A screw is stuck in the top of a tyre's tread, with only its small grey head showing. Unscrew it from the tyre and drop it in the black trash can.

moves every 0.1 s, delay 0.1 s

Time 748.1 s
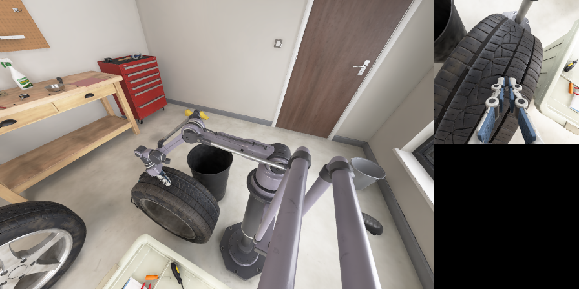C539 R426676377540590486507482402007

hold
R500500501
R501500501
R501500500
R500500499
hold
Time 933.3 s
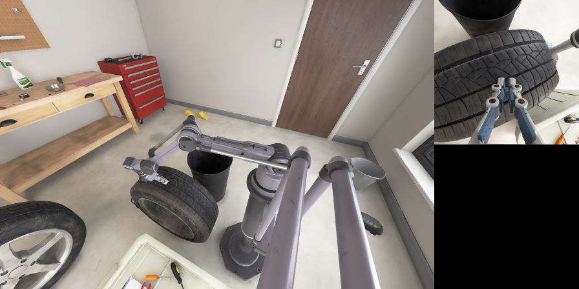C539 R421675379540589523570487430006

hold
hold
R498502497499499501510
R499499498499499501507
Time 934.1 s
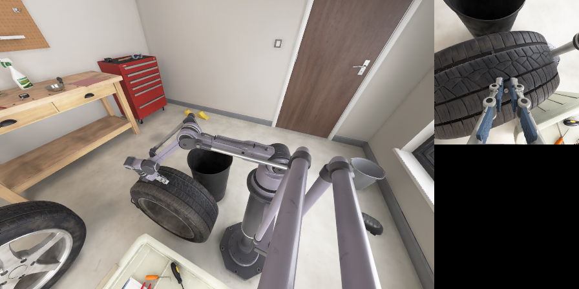C539 R421675379538589524571488431013

R508499497497518501500
R508500497498518501500
R507501496498518501500
R506502495498517501500
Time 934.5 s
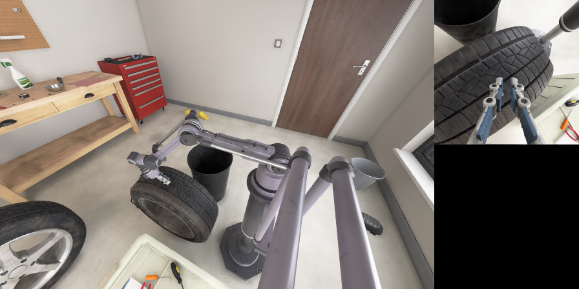C539 R425674378542590510549486414013

R503502496498511500500
R501502499
R500502500
hold
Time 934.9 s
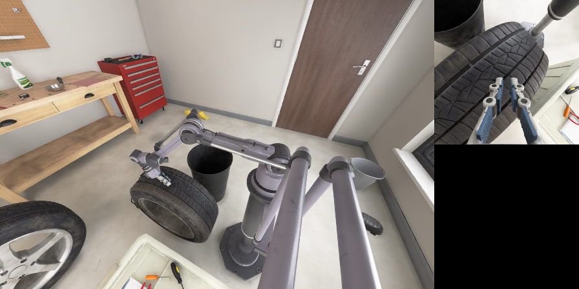C539 R426675377542591502538484409013

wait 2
R500499500
R499498500500501500500
R499497500500506500500
R500497500499513501500
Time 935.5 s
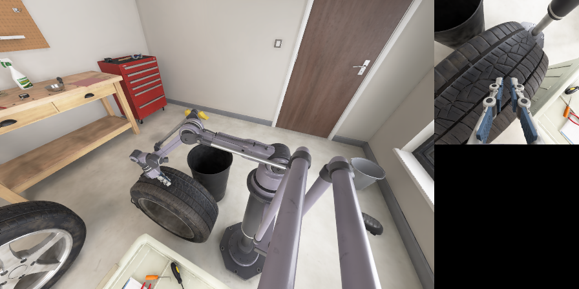C539 R426674377542591502538484409013

R500498499498522501500
R500500499497529501500
R501501500497533501500
R501500499497535501500
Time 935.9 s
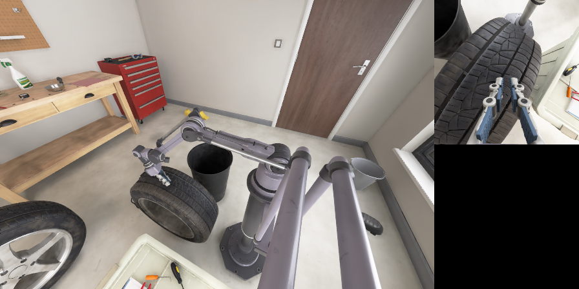C539 R426673377540591490514483402013

R501500499496536502500
R502500499496536502500
R502500498496537501500
R502500497496536501500
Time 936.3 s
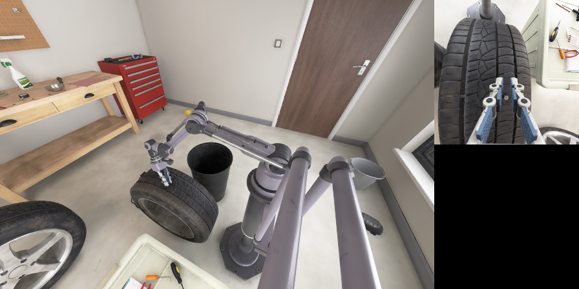C539 R427674376524590464456477413013

R502500497497533501500
R502500497497528501500
R501501498498521501500
R500503499499514501500
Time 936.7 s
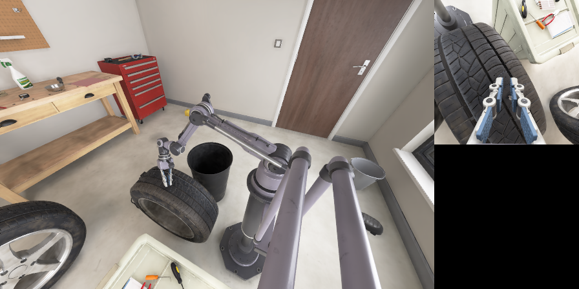C539 R427674375501588453420473446013

R500503499499507500500
R500502500
hold
R500501500
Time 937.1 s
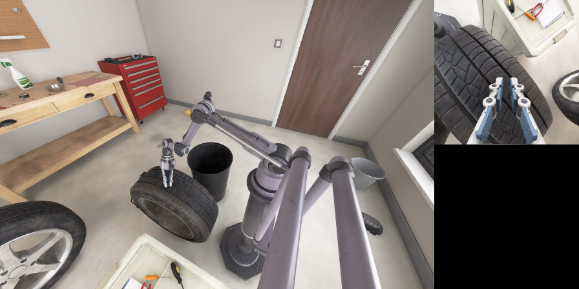C539 R427675374495588452414472458013

hold
hold
R499501500500500500496
R499502499
R500502498
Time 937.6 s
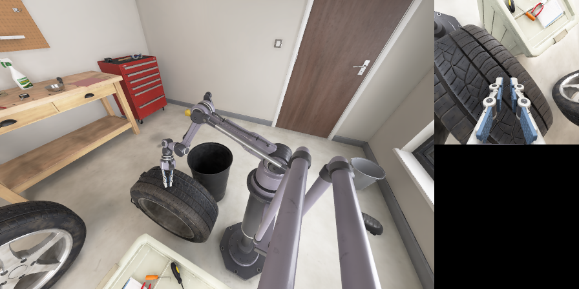C539 R427675375495588452414472457009

R501502498
R501501499
R501500499
hold
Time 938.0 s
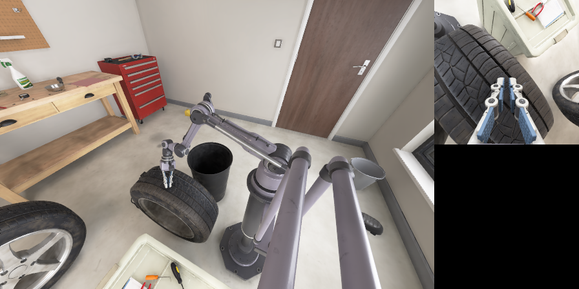C539 R427676374495588452414472457008

hold
R499499501
R498499502
R500500500
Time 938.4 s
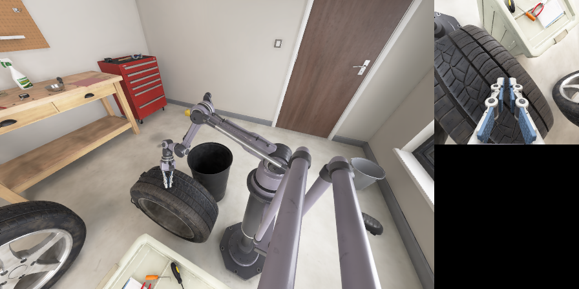C539 R428676374495588452414472457008

hold
R501501499
hold
hold
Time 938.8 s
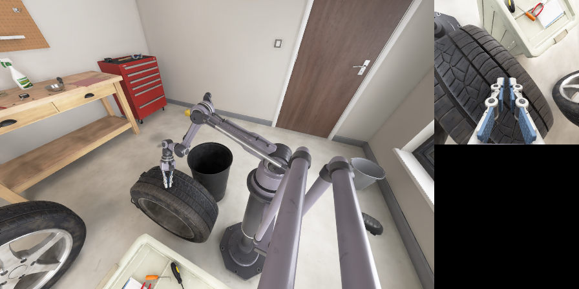C539 R427676374495588452414472457008

hold
R499499501
R498499501
R500500500
R501500499
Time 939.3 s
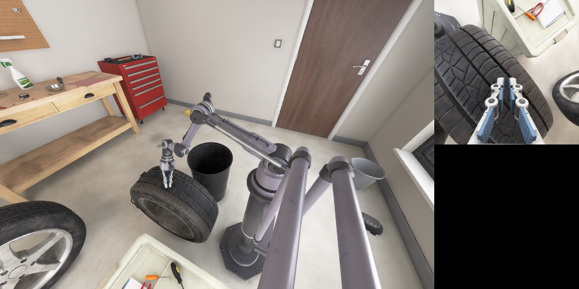C539 R427676374495588452414472457008

R501500499
hold
hold
R500501500
R500502500
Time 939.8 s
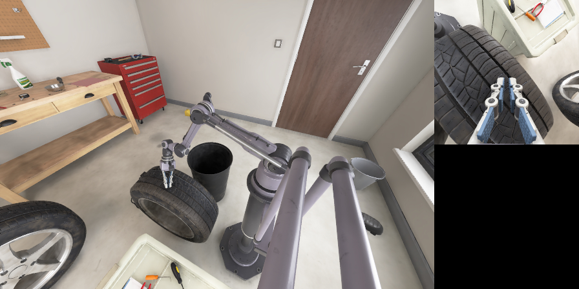C539 R428676374495588452414472457008

R500502500
R499502500
R500502500
R500502501
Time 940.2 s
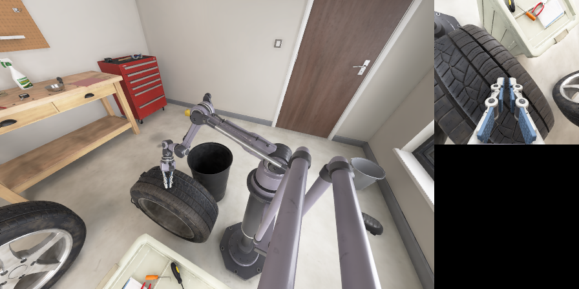C539 R427677374495588452414472457008

R500502502
R500502501
hold
R500501500
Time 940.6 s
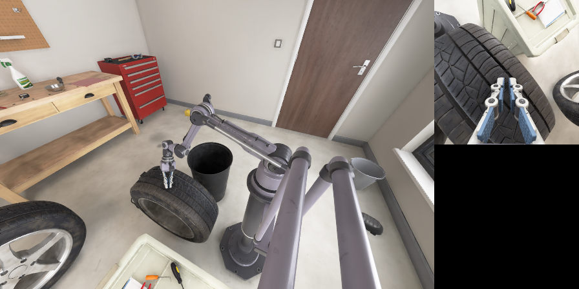C539 R427678374495588452414472457008

hold
hold
hold
hold
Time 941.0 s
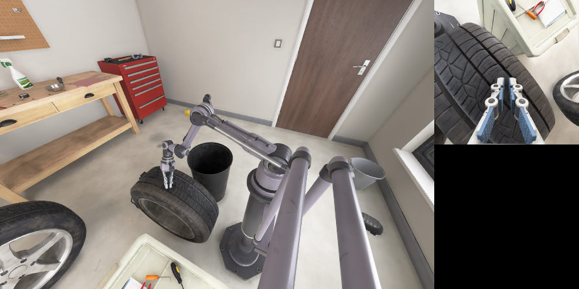C539 R427678374495588452414472457008

hold
hold
hold
R499500502501500501500
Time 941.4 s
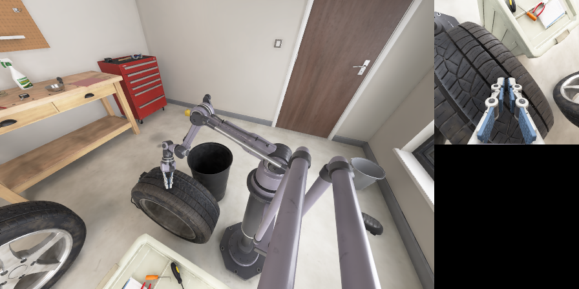C539 R428678374495588452414472457007

hold
R499497502
R500493500
R499492501
